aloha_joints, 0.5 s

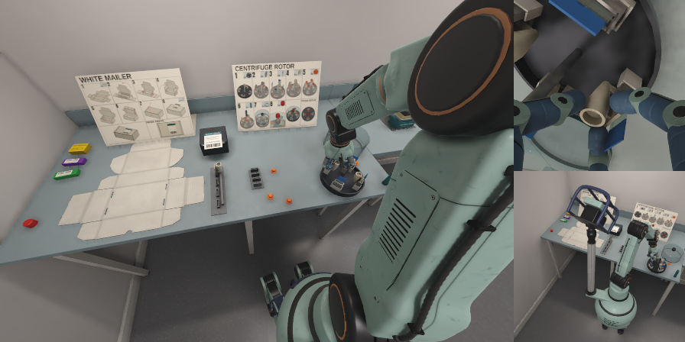R joints 23 10 119 -23 34 -42, 366 -235 954, 6 -33 -94, 79 59 -16, 27, tips 0 -22 145, 17 9 144, -21 11 145. Torso joints 238. Base. Head -17 53. Camera 45 189 1477, 57 -18 -80, -29 -96 0
[0.401, 0.175, 2.083, -0.405, 0.586, -0.727, 0.19, 0.000, -0.022, 0.145, 0.017, 0.009, 0.144, -0.021, 0.011, 0.145, 0.238, 0.000, 0.000, 0.000, -0.297, 0.926]

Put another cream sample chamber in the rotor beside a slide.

[0.392, 0.075, 2.031, -0.322, 0.722, -0.836, 0.18, 0.000, -0.023, 0.146, 0.016, 0.009, 0.144, -0.019, 0.010, 0.145, 0.238, 0.000, 0.000, 0.000, -0.297, 0.926]
